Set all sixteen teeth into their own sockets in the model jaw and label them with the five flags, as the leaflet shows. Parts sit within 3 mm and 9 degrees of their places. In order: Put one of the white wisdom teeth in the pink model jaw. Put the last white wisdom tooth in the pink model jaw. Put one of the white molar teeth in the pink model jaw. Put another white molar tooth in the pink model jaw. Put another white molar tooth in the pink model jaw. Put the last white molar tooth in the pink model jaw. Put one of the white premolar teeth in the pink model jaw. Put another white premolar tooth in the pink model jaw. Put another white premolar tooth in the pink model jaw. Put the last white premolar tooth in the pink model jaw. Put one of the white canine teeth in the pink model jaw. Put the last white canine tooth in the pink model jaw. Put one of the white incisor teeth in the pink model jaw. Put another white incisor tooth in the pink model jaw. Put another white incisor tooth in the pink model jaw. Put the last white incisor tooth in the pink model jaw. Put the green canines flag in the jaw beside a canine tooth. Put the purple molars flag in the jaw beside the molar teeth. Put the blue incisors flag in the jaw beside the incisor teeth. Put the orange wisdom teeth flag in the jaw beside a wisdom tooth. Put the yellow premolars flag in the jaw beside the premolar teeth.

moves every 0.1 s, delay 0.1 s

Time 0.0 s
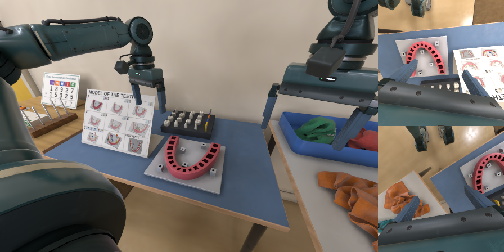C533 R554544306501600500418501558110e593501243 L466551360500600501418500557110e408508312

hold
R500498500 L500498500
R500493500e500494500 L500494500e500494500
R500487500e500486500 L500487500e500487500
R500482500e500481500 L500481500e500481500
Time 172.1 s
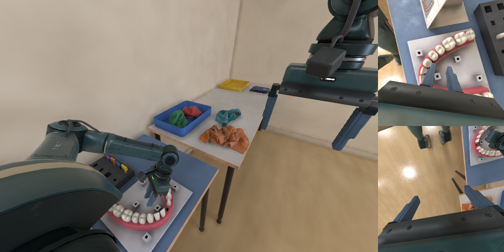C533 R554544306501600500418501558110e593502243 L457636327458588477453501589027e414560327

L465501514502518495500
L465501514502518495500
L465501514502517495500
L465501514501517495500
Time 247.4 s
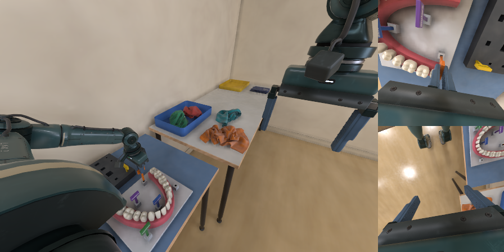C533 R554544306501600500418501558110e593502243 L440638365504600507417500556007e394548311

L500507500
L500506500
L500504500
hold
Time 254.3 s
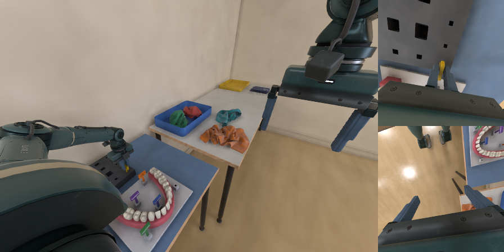C533 R554544306501600500418501558110e593502243 L414647379500600500554501584009e399554316

L500498500
L500491500
L500483500
L500474500
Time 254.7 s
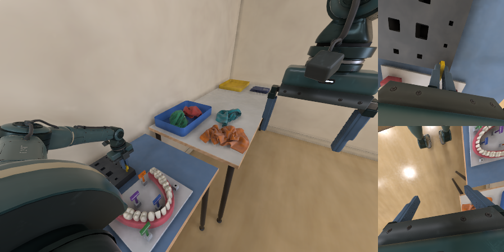C533 R554544306501600500418501558110e593502243 L414645379500600500554501584007e399554315

L501468500500498500500
L503466500500492500500
L507468499500486500500
L512473497500484500500
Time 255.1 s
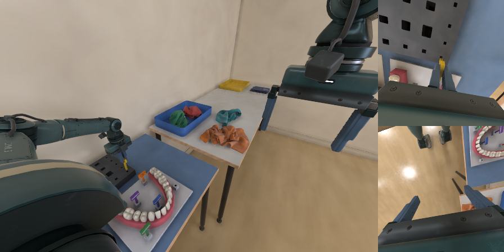C533 R554544306501600500418501558110e593502243 L414632379500600500549500587007e395549312

L517477495500485500500
L523483494500485500500
L528489493500484500500
L532495492500483500500
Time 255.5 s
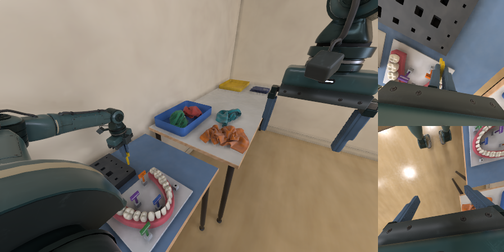C533 R554544306501600500418501558110e593502243 L422622377500600500527500596007e394546310

L533499491499482500500
L533500490499482500500
L534500491500482499500
L533500491500483500500
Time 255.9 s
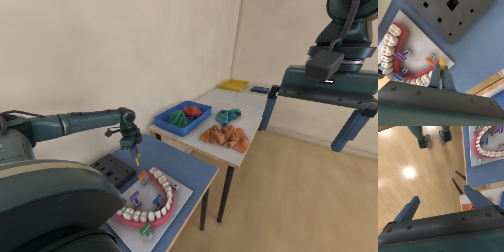C533 R554544306501600500418501558110e593502243 L436621373500600500501500600007e396548312

L534500491500483500500
L534500491500482500500
L533500491500482500500e510505511
L534500491500482500500
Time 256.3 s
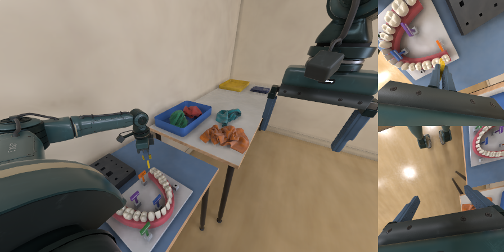C533 R554544306501600500418501558110e593502243 L451621369500600500474500597007e399551316

L534500491500482500500
L533501490500482500500
L533500491500482500500
L533501491500483500500
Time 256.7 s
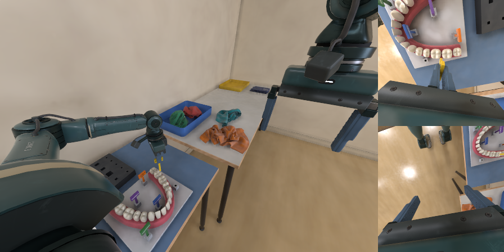C533 R554545306501600500418501558110e593502243 L465621365500600500449500586007e405555322

L532504492500483500500
L528512492500483500500
L522520494500483500500
L514524496500485500500
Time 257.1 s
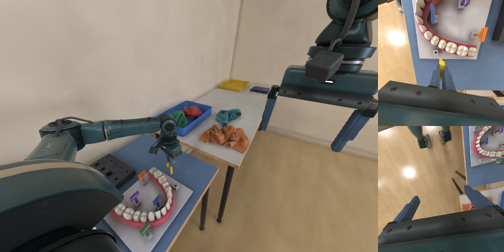C533 R554545306501600500418501558110e593502243 L479623361500600500429499570007e413560327

L506524498500487500500
L502519499
L500513499500498499500
L500507500e501498501
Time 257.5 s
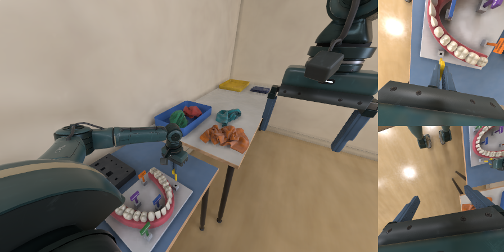C533 R554545306501600500418501558110e593502243 L483633360499600500417499556007e417564328

hold
L500500501
hold
hold
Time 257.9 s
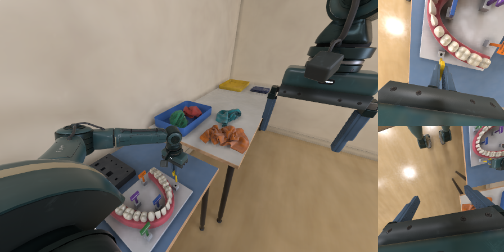C533 R554545306501600500418501558110e593502243 L483635360500600500417500556007e417564328

hold
hold
L498502496
L497505494
L498507495
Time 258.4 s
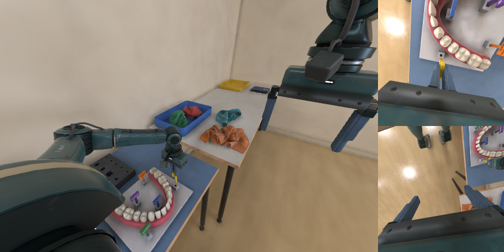C533 R554545306501600500418501558110e593502243 L483636359500600500417500556007e417564328

L499508497
L499508498
L500508499
L500508500
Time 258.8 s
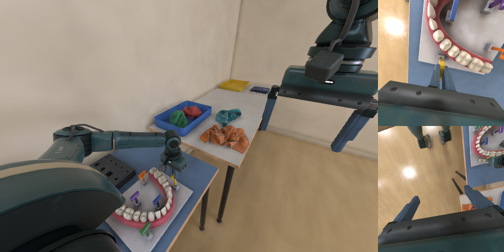C533 R554545306501600500418501558110e593502243 L482639358500600500417500556007e416564327

L500507500
L500504500
hold
hold
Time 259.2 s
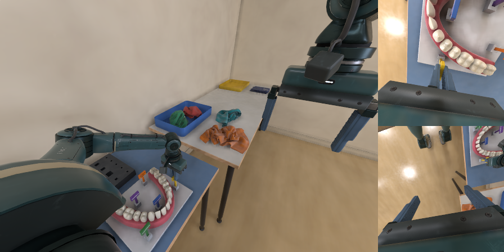C533 R554545306501600500418501558110e594502243 L482642358500600500417500556007e417566327

L500504500
L500509500
L500510500
L500509500
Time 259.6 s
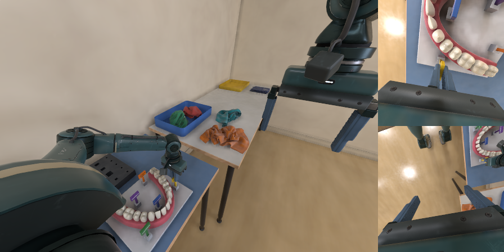C533 R554545306501600500418501558110e594502243 L482644358500600500417500556007e417566327

L500505500
L500502500
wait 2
L500502500500500501518
hold
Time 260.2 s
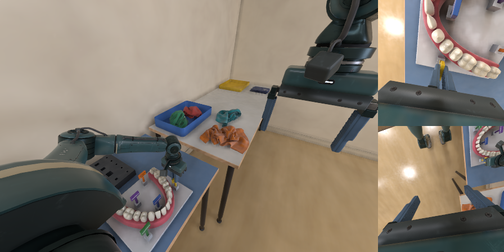C533 R554545306501600500418501558110e594502243 L482645358500600500417500556007e418567328

hold
hold
hold
hold
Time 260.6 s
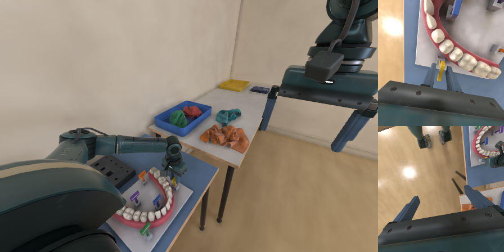C533 R554545306501600500418501558110e594502243 L482646358499600500417499556025e418567328

L500495500
L500488500
L500480500
L500473500
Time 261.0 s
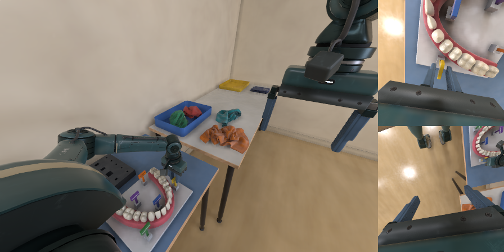C533 R554545306501600500418501558110e594502243 L482643358499600500417499556025e417566327

L500465500
L500458501
L500458500
L500461500
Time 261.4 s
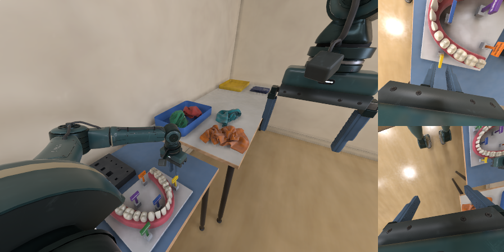C533 R554545306501600500418501558110e593502243 L482629358500600501417499556025e415562327

L500469500
L500478500
L500488500
hold
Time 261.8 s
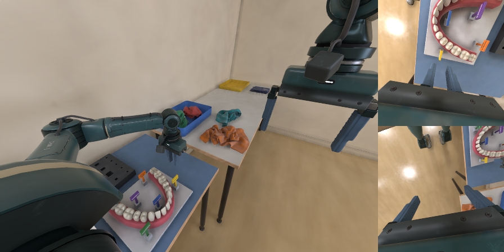C533 R554545306501600500418501558110e593502243 L482615358500600500417499556025e414558327

hold
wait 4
L501500500
hold
L500500500
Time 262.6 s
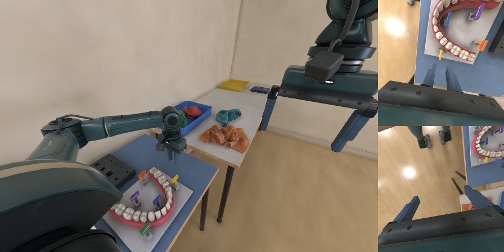C533 R554545306501600500418501558110e594502243 L482614358499600500417499556025e414558328

hold
hold
hold
hold
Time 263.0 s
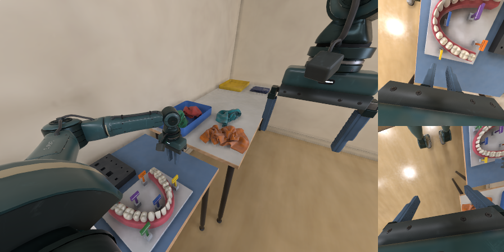C533 R554545306501600500418501558110e594502243 L482614358499600500417499556025e414558328

hold
hold
hold
hold
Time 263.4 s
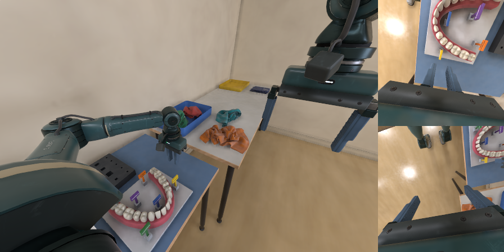C533 R554545306501600500418501558110e594502243 L482614358499600500417499556025e414558327

done
